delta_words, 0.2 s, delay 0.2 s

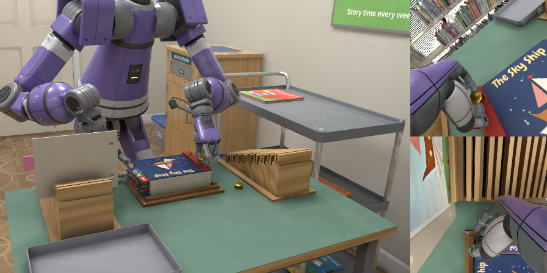R -189 446 1021, 86 50 -11, -49 87 6, 27, tips 15 26 124, 21 68 125, 4 68 125, -12 69 122. L 14 462 1154, -1 100 1, -37 -1 93, 11, tips 17 -29 106, 18 -64 108, 6 -45 63, -10 -43 55. Base. Camera 538, 1 31 95, 100 -4 0

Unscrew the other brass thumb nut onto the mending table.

R right 0 open 1t500500500i500501500m500500500r500500500 L left 2 away 2 ccw 51 tipright 1 close 11t501494498i502508497m500501501r500501501 B500500500
